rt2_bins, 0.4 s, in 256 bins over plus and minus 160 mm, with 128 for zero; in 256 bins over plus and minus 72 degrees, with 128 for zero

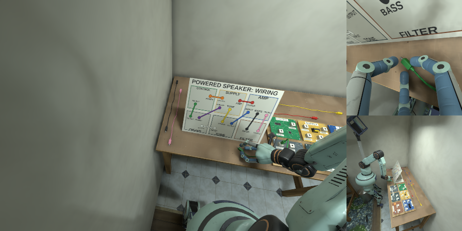R 362 -79 30, 38 51 -77, -46 -61 -64, 26, tips 0 -21 147, 18 10 146, -18 11 146. Base. Camera 38 224 754, 53 11 -84, 20 -98 0

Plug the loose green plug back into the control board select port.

0 130 131 120 128 128 129 208 128 128 128 128 128 128 128 128 128 128 128 128
